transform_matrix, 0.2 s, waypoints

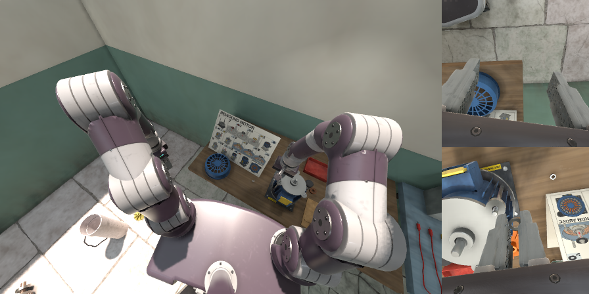R 379 -172 232, 1 1 -100, 28 96 1, 14. L 269 378 297, 0 0 -100, 47 88 0, 80. Base. Camera 11 20 914, 55 16 -82, 27 -96 0
right matrix: -0.959 0.284 0.012 0.379 0.284 0.959 0.007 -0.172 -0.009 0.010 -1.000 0.232; gripper: 0.014
left matrix: -0.882 0.472 0.005 0.269 0.472 0.882 -0.001 0.378 -0.005 0.001 -1.000 0.297; gripper: 0.080
base: 0.000 0.000 0.000

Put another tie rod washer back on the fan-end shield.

right matrix: -0.959 0.284 0.004 0.370 0.284 0.959 0.000 -0.192 -0.004 0.001 -1.000 0.241; gripper: 0.008
left matrix: -0.882 0.471 0.008 0.269 0.471 0.882 -0.001 0.378 -0.007 0.003 -1.000 0.297
base: 0.000 0.000 0.001
